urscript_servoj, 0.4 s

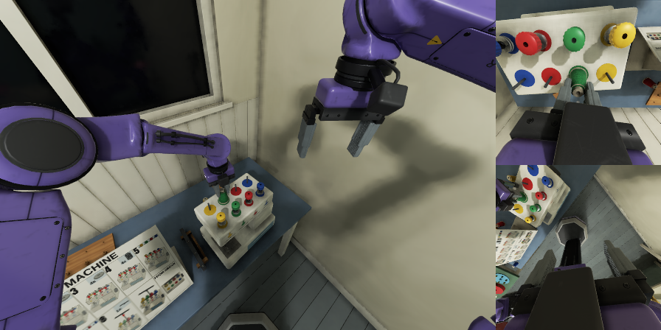R joints 152 41 68 98 7 -134 104, 389 -169 1321, 0 0 -100, 0 -100 0, 94. L joints 135 2 29 89 -10 -63 -99, 530 85 1014, 0 0 -100, -46 89 0, 28. Torso joints 799. Base. Camera 133 -2 1520, 73 -2 -68, -3 -100 0
servoj([2.6560, 0.7188, 1.1944, 1.7159, 0.1252, -2.3342, 1.8209]) # right
rq_move(0) # right
servoj([2.3545, 0.0390, 0.5039, 1.5514, -0.1779, -1.1002, -1.7278]) # left
rq_move(180) # left
set_torso([0.799])
set_base([0.000, 0.000, 0.0000])

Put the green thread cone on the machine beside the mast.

servoj([2.3542, 0.0307, 0.5017, 1.5488, -0.1795, -1.1015, -1.7226]) # left
rq_move(120) # left
set_base([0.000, 0.000, 0.0001])
